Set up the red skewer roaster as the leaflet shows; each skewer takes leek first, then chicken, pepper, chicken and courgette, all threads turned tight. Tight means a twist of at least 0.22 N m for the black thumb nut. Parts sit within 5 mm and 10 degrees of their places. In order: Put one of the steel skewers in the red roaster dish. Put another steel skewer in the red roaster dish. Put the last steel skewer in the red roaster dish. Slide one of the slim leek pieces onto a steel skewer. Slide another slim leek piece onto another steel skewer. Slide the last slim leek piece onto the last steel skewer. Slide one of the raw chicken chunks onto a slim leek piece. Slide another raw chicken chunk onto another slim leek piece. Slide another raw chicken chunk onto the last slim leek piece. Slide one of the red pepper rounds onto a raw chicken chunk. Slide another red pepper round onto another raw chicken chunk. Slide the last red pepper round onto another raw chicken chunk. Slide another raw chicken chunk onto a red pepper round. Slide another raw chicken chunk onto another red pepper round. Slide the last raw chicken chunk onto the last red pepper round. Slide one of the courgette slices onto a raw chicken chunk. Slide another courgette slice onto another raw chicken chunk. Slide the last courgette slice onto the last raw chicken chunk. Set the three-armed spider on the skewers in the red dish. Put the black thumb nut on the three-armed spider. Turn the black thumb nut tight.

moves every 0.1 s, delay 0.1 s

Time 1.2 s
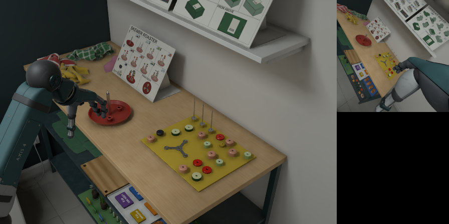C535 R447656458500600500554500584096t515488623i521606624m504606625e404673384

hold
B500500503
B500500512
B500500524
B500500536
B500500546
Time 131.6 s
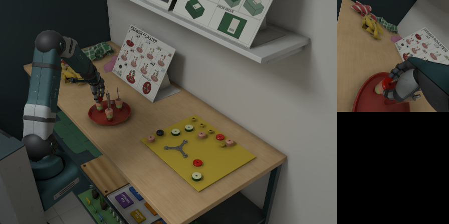C535 R419750635500600500520500598032t515521624i524568626m507568625e404637543

R500500500t500497500i500503500m500503500
Rt500495500i500505500m500506500
Rt500494500i500509500m500509500
Rt500497500
hold
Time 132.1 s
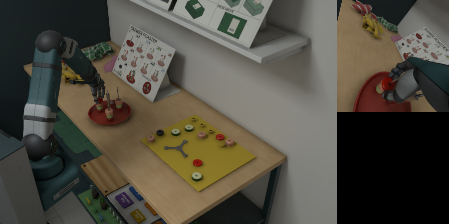C535 R419750635500600500520500598046t514515624i524576626m507576625e404637543

hold
Rt501500500
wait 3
R500486500
R500471500
R501457499
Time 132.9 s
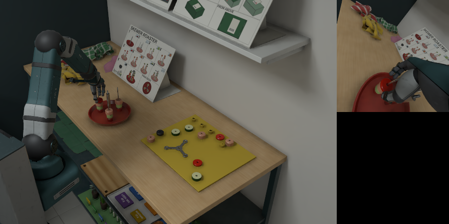C535 R419746635500600500520500598049t515515624i524579626m507579625e404636542

R504451498
R518455493499504500500
R533466487500507500500
R546483483500510500500
R552497480499511500500
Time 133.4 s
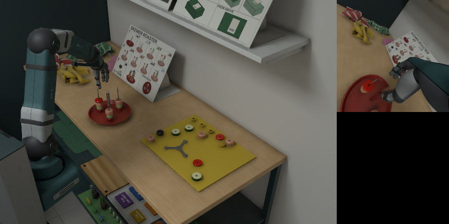C535 R431725630500600501529499596049t515515624i524579626m507579625e404629528

R556504479499512500500
R557505479500512500500
R557506478500512499500
R557507478500512499500
R557508479500512499500
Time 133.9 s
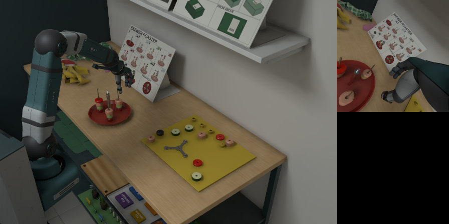C535 R456727621500600500547500588049t515515624i524579626m507579625e410629526

R557509479500511499500
R557510479500511499500
R557511479500511500500
R557511479500511500500
R557511478500510499500
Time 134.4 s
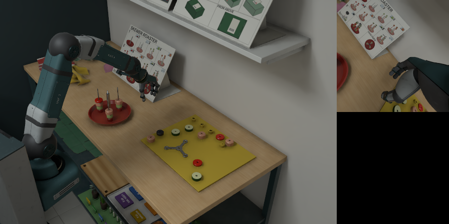C535 R484732611500600500564500577049t515515624i524579626m507579625e420632528

R556511478500510499500
R556511479500510500500
R556512479500509500500
R556512479500509499500
R555511479500508499500
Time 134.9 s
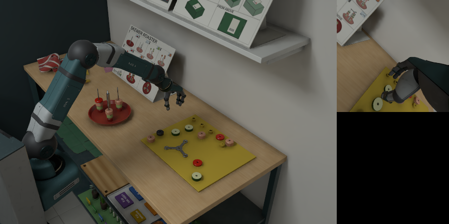C535 R513738600499600500577501564049t515515624i524579626m507579625e434639530

R555511479500508499500
R555511479500508499500
R555511479500508499500
R555511479500508499500
R554512480500507499500
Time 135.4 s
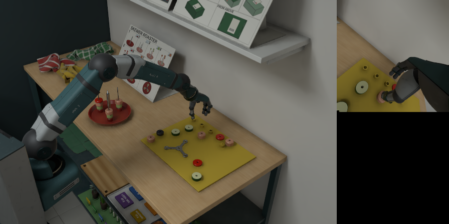C535 R541743590499600500585501552049t515515624i524579626m507579625e449651530

R551517481500506499500
R544523484500505499500
R529526489501504499500
R515525494
R505515498
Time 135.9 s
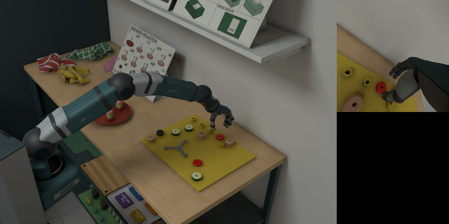C535 R562754582500600500590500544049t515515624i524579626m507579625e463670529

R501506499
R500501500
hold
R500502501
R500511501
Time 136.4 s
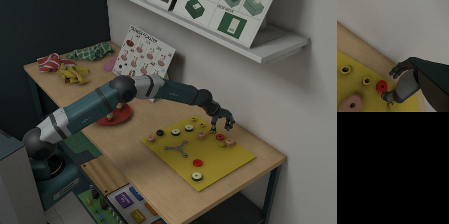C535 R563757582500600500590500544049t515515624i524579626m507579625e465673529

R500520501
R500523500
R500520500
R499512500
hold
